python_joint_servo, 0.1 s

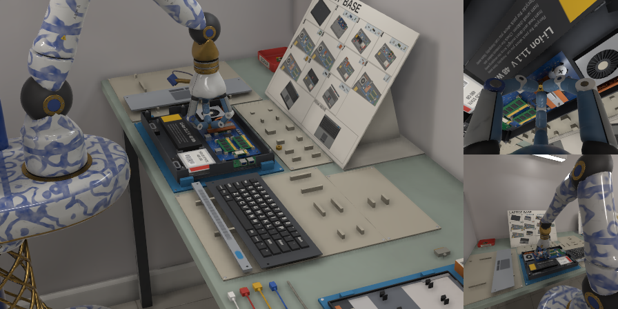R joints -9 17 -7 121 3 43 -20, 435 19 20, 0 0 -100, 94 35 0, 9, tips 0 -13 132, 11 6 132, -10 7 132. Torso joints 448. Base. Camera -69 -1615 832, 29 84 -46, 94 -34 -3
arm.servo_j([-0.154, 0.292, -0.118, 2.111, 0.052, 0.745, -0.353])
arm.gripper.move(0.009)
arm.move_thumb(0.000, -0.013, 0.132)
arm.move_index(0.011, 0.006, 0.132)
arm.move_middle(-0.010, 0.007, 0.132)
torso.move(0.448)
base.move(0.000, 0.000, 0.000)

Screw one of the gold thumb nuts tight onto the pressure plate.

arm.servo_j([-0.235, 0.298, -0.210, 2.113, 0.088, 0.744, 0.109])
arm.gripper.move(0.000)
arm.move_thumb(0.000, -0.011, 0.130)
arm.move_index(0.007, 0.004, 0.130)
arm.move_middle(-0.007, 0.003, 0.129)
